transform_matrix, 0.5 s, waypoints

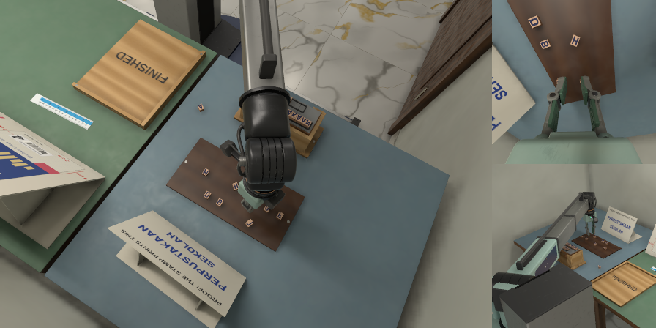R 567 -781 67, 0 0 -100, 27 96 0, 26. Camera 603 -978 743, -13 36 -92, 86 50 7
matrix: -0.962 0.272 -0.002 0.567 0.272 0.962 0.002 -0.781 0.002 0.002 -1.000 0.067; gripper: 0.026

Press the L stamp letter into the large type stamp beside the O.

matrix: -0.925 0.381 0.000 0.573 0.381 0.925 0.005 -0.815 0.002 0.004 -1.000 0.041
